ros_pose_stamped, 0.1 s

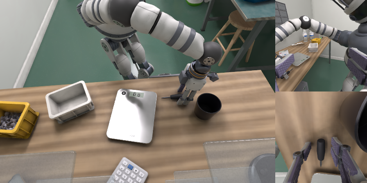R 503 -199 401, -12 -12 -99, 69 -72 0, 50. L 330 71 645, -41 -91 -7, -91 41 -4, 120. Camera 626 -557 978, -40 37 -84, 74 67 -6
right_pose: {position: {x: 0.5034, y: -0.1987, z: 0.4015}, orientation: {x: 0.924, y: 0.373, z: -0.080, w: 0.032}}
right_gripper: {position: 0.0498}
left_pose: {position: {x: 0.3302, y: 0.0708, z: 0.6454}, orientation: {x: 0.385, y: -0.622, z: 0.383, w: 0.564}}
left_gripper: {position: 0.1200}

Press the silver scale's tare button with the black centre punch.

right_gripper: {position: 0.0098}
